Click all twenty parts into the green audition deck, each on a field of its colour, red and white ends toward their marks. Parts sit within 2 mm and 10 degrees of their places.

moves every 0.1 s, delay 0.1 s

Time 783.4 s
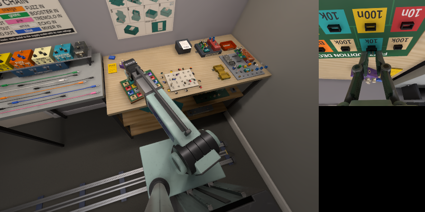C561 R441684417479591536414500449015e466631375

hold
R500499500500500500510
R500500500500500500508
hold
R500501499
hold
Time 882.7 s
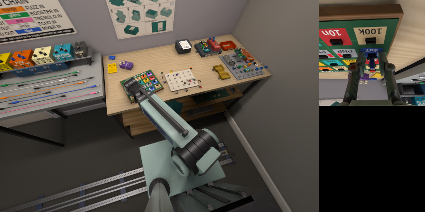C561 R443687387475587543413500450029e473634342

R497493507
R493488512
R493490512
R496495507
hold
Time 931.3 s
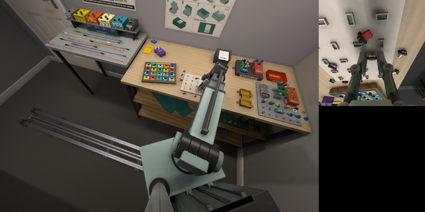C561 R580688398477597510465501406021e582631370

R483471503506490490500
R474476506508487487500
R464485508510486484500
R457492510511485484500
R452497511511485484500
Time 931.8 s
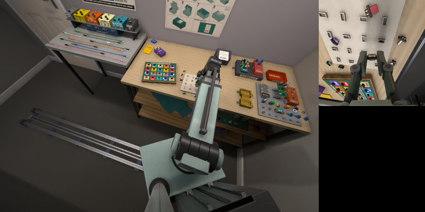C561 R569679401493598518484517403021e565623366

R450499512511484484500
R450500512511485484500
R449500512511485484500
R450500512510485484500
R452501512509485485500
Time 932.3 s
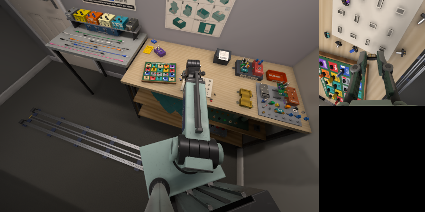C561 R547679406510594533511532406021e540625362

R466501509507489489500
hold
R495500502
hold
hold
R494500503501498498500
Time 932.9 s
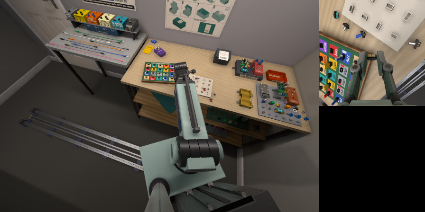C561 R539679408516590540524536410021e531626360

R489501505502496496500
R489501505502496496500
hold
hold
hold
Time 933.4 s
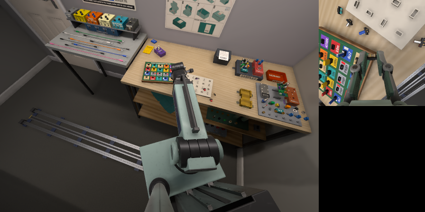C561 R536679410518589543529537412021e527627360

R494501502501498497500
R489501504503496495500
R489501504503496495500
hold
hold
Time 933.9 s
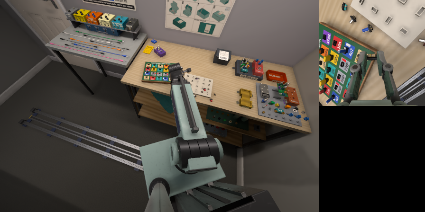C561 R533679411520586546534538414021e524628360

hold
R494501502501498498500
R489501504502496496500
R489501504502496495500
hold
R498500501501499499500
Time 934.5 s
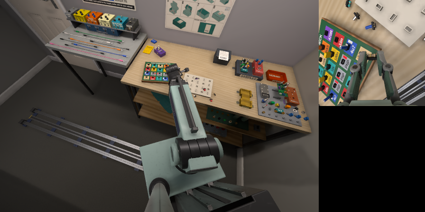C561 R530680412522585548539538416021e521630360

hold
hold
hold
R496497500500497497500
R492494501500494493500
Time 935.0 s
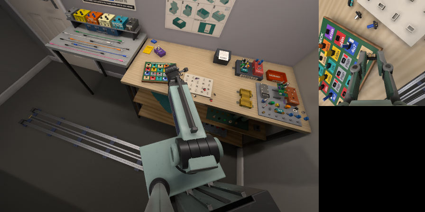C561 R529680412522584549540538417021e520630359

R483492503501491488500
R475493505502488484500
R466495507503486482500
R459498509504484482500
R456500510505484483500
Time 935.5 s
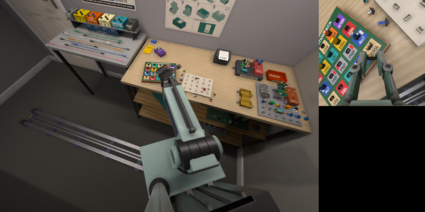C561 R518677414531577556561529426021e508631358

R454502510507484483500
R454502509508484484500
R454501509509483484500
R455501509509483485500
R455501509510483485500
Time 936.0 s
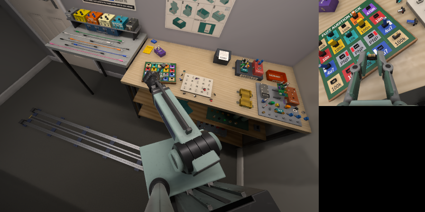C561 R499677418533561572582519447021e491638355

R455502509511483486500
R455502509512483487500
R456504509512482488500
R458507509513482489500
R464511508514482490500
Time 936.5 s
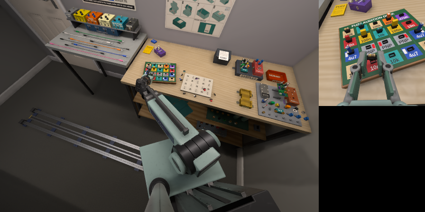C561 R480679422523542588595508471021e480648352

R471515506514483491500
R479515504511486492500
R486512502508489494500
R492507501
R497503501
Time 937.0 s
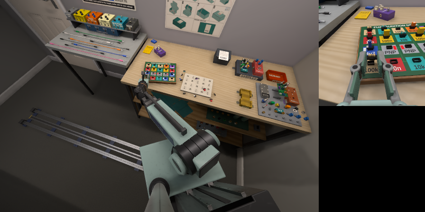C561 R471684424509526596600500491021e479660350

hold
hold
hold
R500503500501499500500
R500506500
R500509500
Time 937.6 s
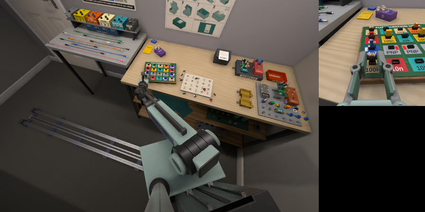C561 R471685424508525596600500492021e479661350

R500509500
R500509500
R500509500
hold
hold
